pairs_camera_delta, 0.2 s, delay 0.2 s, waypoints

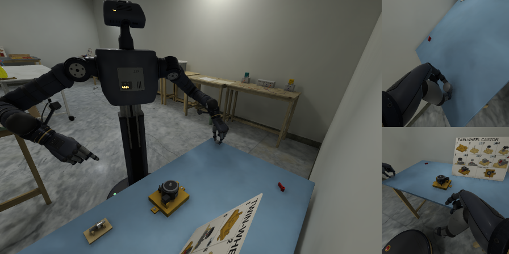R -390 106 659, 32 50 80, 82 29 -50, 45, tips 15 5 124, 15 88 125, 6 43 74, -10 40 66, -21 39 59. L 160 84 1021, -5 90 44, -54 -39 74, 11, tips 15 -29 124, 15 -65 125, 7 -44 63, -10 -42 57, -22 -41 52. Base. Camera 549, 5 -90 -44

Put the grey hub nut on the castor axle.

R: position x=+0 y=+1 z=-1 rotation rx=-0.1 ry=+0.4 rz=+0.1 grip=+1 thumb thumb_x=+0 thumb_y=-1 thumb_z=+0 index index_x=+0 index_y=+0 index_z=+0 middle middle_x=+0 middle_y=+1 middle_z=-1 ring ring_x=+0 ring_y=+0 ring_z=+0 little little_x=+1 little_y=+0 little_z=+0 | L: position x=-17 y=+17 z=-89 rotation rx=+0.1 ry=+0.4 rz=-0.4 grip=-11 thumb thumb_x=+0 thumb_y=-8 thumb_z=-2 index index_x=+1 index_y=+8 index_z=-2 middle middle_x=+0 middle_y=-1 middle_z=-1 ring ring_x=+0 ring_y=-2 ring_z=-1 little little_x=+0 little_y=+0 little_z=+0 | base forward=+0 left=+0 turn_left=+0.0
